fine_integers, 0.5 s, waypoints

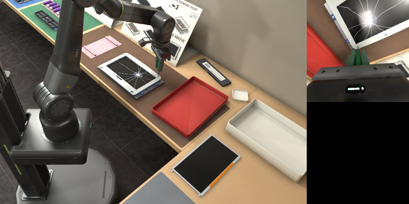R 480 238 82, -1 0 -100, -35 94 0, 17. Base. Camera 370 -765 900, 7 69 -72, 100 -4 5
48008,23751,8233,5526,-30808,22,1696,0,0,0

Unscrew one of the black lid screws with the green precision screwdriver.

48067,23830,8457,-10822,-29362,-58,763,1,1,1
